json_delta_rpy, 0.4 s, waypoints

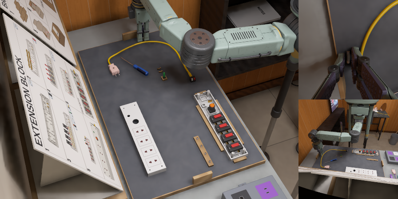R 667 -355 36, 0 0 -100, 5 100 0, 12. Base. Camera 972 861 1124, -17 -63 -76, -96 28 -2

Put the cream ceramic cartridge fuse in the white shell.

{"arm": {"position": {"x": 3.8, "y": 0.0, "z": -1.1}, "rotation": {"roll": 0.0, "pitch": -0.1, "yaw": 0.0}, "grip": 0.06}, "base": {"forward": 0.1, "left": 0.0, "turn_left": 0.0}}
